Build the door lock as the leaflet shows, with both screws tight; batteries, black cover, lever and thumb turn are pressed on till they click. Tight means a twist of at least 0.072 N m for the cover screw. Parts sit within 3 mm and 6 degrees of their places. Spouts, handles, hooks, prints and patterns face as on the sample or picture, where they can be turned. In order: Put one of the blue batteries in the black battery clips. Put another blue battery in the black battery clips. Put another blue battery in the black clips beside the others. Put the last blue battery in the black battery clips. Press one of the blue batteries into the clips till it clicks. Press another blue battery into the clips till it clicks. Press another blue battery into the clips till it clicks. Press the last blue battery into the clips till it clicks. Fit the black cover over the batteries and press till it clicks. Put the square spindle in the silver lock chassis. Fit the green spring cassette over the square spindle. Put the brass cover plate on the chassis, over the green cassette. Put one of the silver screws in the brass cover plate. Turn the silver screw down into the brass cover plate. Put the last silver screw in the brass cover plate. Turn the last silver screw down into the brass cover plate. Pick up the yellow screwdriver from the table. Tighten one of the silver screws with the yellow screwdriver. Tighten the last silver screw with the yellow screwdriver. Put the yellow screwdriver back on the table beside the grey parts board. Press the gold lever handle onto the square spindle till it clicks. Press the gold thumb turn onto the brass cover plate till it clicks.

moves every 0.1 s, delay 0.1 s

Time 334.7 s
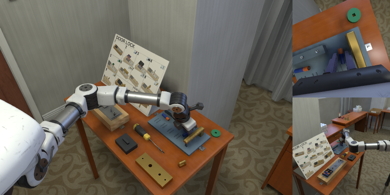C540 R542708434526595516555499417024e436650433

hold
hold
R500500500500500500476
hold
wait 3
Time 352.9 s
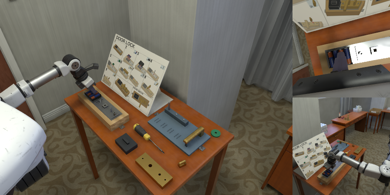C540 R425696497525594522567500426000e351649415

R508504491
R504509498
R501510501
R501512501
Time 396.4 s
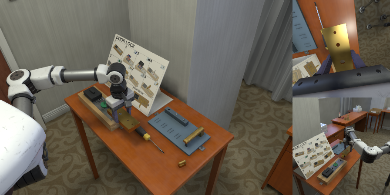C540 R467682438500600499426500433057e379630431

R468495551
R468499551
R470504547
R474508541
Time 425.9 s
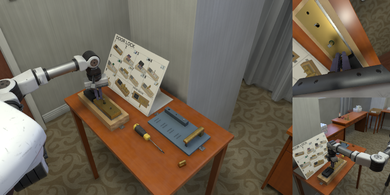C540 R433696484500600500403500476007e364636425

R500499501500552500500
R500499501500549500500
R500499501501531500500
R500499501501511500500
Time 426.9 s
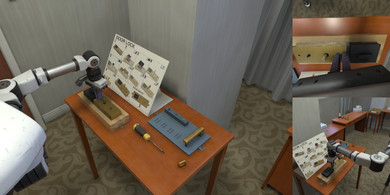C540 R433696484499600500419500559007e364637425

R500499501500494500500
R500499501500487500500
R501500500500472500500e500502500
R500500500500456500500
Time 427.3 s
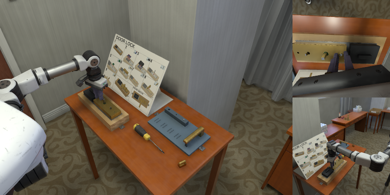C540 R433696484499600500414500551017e364636425

R500500500500449500500
R500500500501447500500
R500500500501447500500
R500500500500447499500e498502499
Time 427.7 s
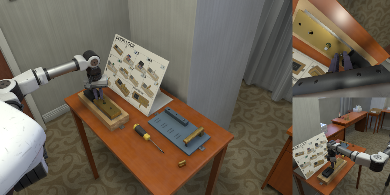C540 R433696484499600500402499482014e364636425

R500500500500447499500
R500500500500448500500
R500500499500448500500
R500500500500447500500
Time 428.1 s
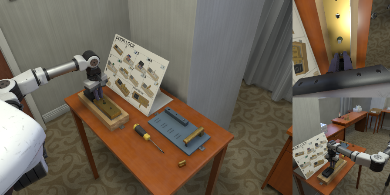C540 R433696484500600500443500418014e364636425

R500500500500447500500
R500500500500447500500
R500500500500448499500e500501500
R500500500501448499500
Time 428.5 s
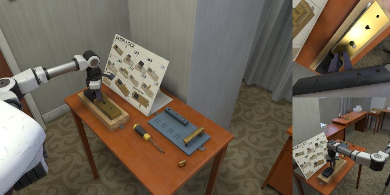C540 R433696484499600500519500402014e364635425

R500500500501447500500
R500499500500447500500
R500500500500447500500e500500500
R500501500500447500500
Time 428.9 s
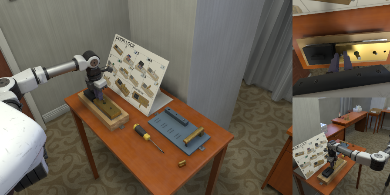C540 R433695484500600501583501444014e364634424

R500500500500448500500
R500500500500448500500
R500500500500447500500
R500500500500447500500
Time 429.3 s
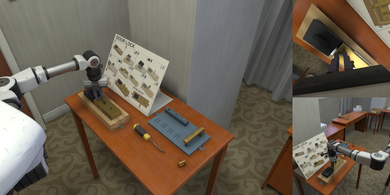C540 R433696484499600500598501519014e364633425

R500500500500447500500e500500500
R500500500501447500500
R500500500501448500500
R500500500500448500500
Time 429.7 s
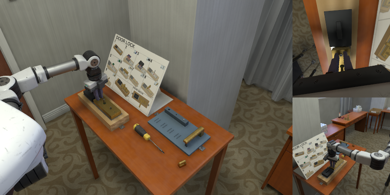C540 R433696484499600500555500584014e364632425

R500500500500447499500
R500500500500451500500
R500500500500469500500
hold
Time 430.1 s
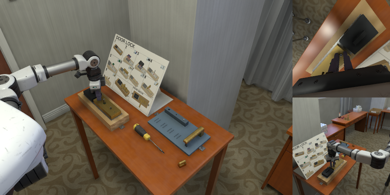C540 R433696484499600500481500598014e365630424

hold
hold
R500500500500501500486
hold
R500501500500505500500
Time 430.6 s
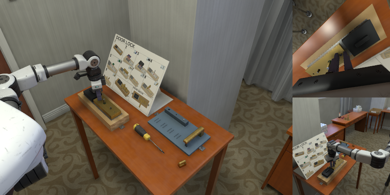C540 R433696484499600500472499596014e365630424

R500501500500512500500
R500500500500528500500
R500501500500544500500
R500501500500551500500
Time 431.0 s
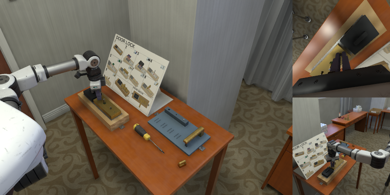C540 R433696484499600500494500600007e365631424

R500501501500552500500e499506500
R500500501500552500500
R500500501500553500500
R500500501500553500500
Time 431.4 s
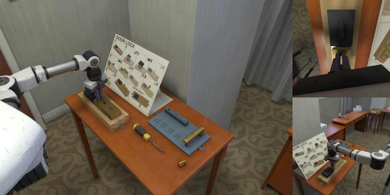C540 R433696484500600500565500576007e364632425

R500500501500553500500
R500500501500553500500
R500500501501552500500
R500500501501552500500
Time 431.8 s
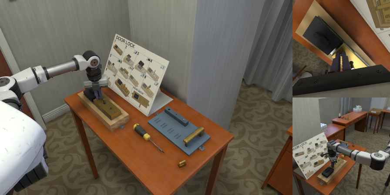C540 R433696484499600500600501506007e364633425

R500500501500553500500
R500500501500553500500
R500500501500553500500
R500500501500553500500
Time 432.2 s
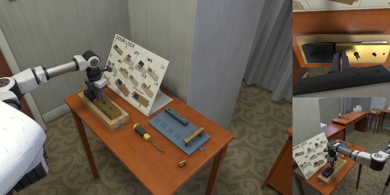C540 R433696484500600500575500434007e364634424

R501500501500552500500
R501500501500552500500
R501500501500553500500
R501500501500553500500
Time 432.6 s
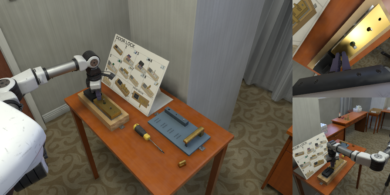C540 R433696484500600500506500400007e364635425

R501500501500553500500
R501500501500553500500
R500500500500552500500
R500500500500552500500
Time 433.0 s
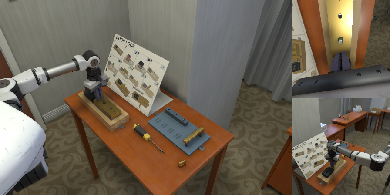C540 R433696484499600500433500426007e364636425

R500500500500553500500
R500500500500553500500
R500500500500553500500
R500500500500553500500
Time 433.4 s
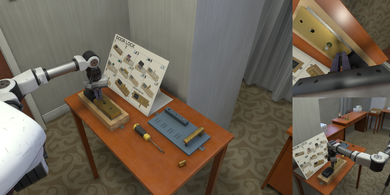C540 R433696484500600500400500495007e364636425

R500500500500549500500
R500500500500530501500
R500500500500511501500
hold
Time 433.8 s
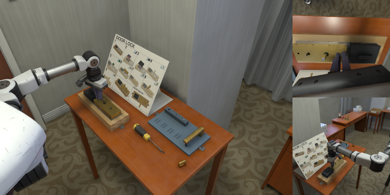C540 R433696484500600500418499557007e364636425

hold
R500500500500499500510
R500500500500498500507
R500500500500495500500e501504501
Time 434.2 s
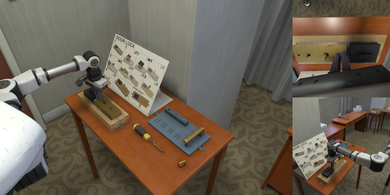C540 R433696484499600500418499558007e364636425

R500500500500489500500
R500500501500473500500
R500500500500457500500
R500500500500450499500
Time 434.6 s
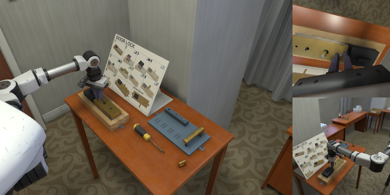C540 R433696484499600500405499531014e364637425

R500500500500449499500
R500500500500449500500
R500500500500449500500
R500500500500449500500
